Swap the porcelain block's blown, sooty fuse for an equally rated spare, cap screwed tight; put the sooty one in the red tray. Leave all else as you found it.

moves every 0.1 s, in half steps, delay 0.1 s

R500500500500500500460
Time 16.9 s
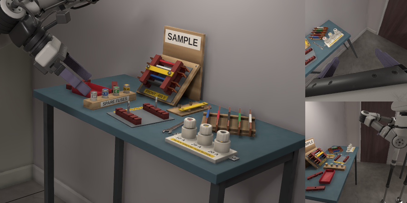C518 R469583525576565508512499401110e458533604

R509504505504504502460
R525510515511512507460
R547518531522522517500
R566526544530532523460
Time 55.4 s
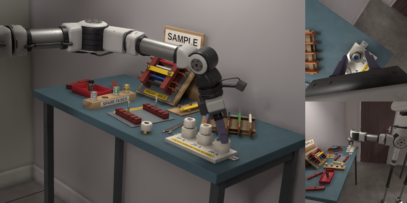C518 R559633581533594501502500400052e460573625

hold
R500476500500498500500
R496452502498492502500
R472442517491478507500
R444446534487464511500
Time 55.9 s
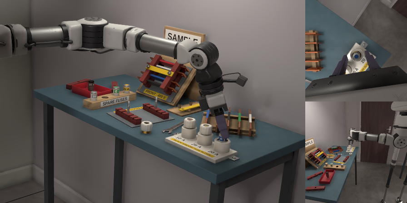C518 R558626581532595501506499400052e459569627

R422466550487454513500e457486558
R411486557486452515500
R407500560486452515500
R405502560488450515500
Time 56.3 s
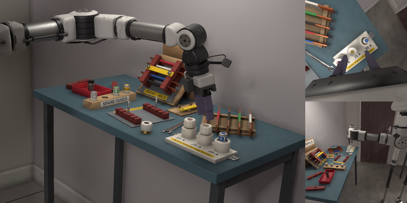C518 R541620593523597500539491408052e447567641

R403502560490450515500
R405502560492450515500
R405504560492450515500
R407510558494450515500
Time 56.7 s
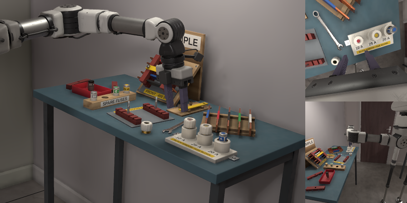C518 R521621606513599501570491429052e433566653

R418532551494452515500
R433552541496456516500
R459556526499464512500
R483546510499476508500
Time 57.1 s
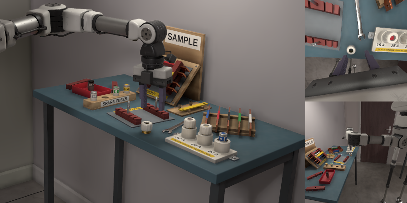C518 R505628616502600500591498458052e423568659

R496528504500488504500
hold
hold
hold
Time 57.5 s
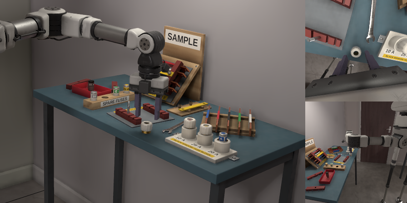C518 R504633617500600500594500465052e423570659

R500514500
R500528500
R500532498
R500526500
